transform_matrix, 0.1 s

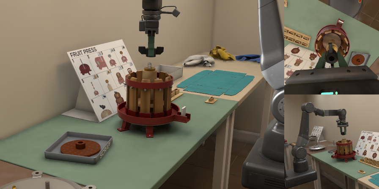R 566 -17 286, 0 0 -100, -46 89 0, 36. Base. Camera -51 1274 542, 43 -86 -28, -89 -45 2
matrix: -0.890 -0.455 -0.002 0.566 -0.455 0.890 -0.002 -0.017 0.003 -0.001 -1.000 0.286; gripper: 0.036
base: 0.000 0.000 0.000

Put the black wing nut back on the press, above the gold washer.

matrix: -0.890 -0.455 0.000 0.568 -0.455 0.890 0.001 -0.015 -0.001 0.001 -1.000 0.273; gripper: 0.025
